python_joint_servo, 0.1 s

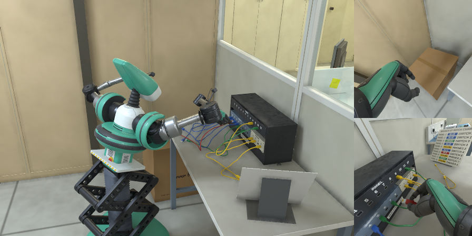R joints 139 43 -118 110 -118 107 -1, 608 -279 940, 69 -18 -70, -28 -96 -3, 2, tips 14 34 124, 16 57 126, 7 45 62, -10 43 56, -22 42 51. L joints 107 88 -63 129 -108 93 -99, 490 345 962, 14 -17 -98, -76 -65 0, 14, tips 15 -27 124, 15 -68 126, 6 -43 74, -10 -40 66, -21 -39 59. Torso joints 117. Base. Camera -850 -1408 1776, 62 67 -41, 74 -67 0
right.servo_j([2.431, 0.754, -2.056, 1.912, -2.052, 1.867, -0.012])
right.gripper.move(0.002)
right.move_thumb(0.014, 0.034, 0.124)
right.move_index(0.016, 0.057, 0.126)
right.move_middle(0.007, 0.045, 0.062)
right.move_ring(-0.010, 0.043, 0.056)
right.move_little(-0.022, 0.042, 0.051)
left.servo_j([1.869, 1.535, -1.105, 2.246, -1.893, 1.616, -1.726])
left.gripper.move(0.014)
left.move_thumb(0.015, -0.027, 0.124)
left.move_index(0.015, -0.068, 0.126)
left.move_middle(0.006, -0.043, 0.074)
left.move_ring(-0.010, -0.040, 0.066)
left.move_little(-0.021, -0.039, 0.059)
torso.move(0.117)
base.move(0.000, 0.000, 0.000)

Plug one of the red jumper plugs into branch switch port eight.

right.servo_j([2.326, 0.676, -2.081, 1.694, -2.017, 1.869, -0.001])
right.gripper.move(0.000)
right.move_thumb(0.017, 0.057, 0.115)
right.move_index(0.021, 0.033, 0.115)
right.move_middle(0.007, 0.044, 0.063)
right.move_ring(-0.011, 0.044, 0.055)
left.servo_j([1.867, 1.536, -1.107, 2.245, -1.893, 1.613, -1.727])
left.move_thumb(0.015, -0.026, 0.124)
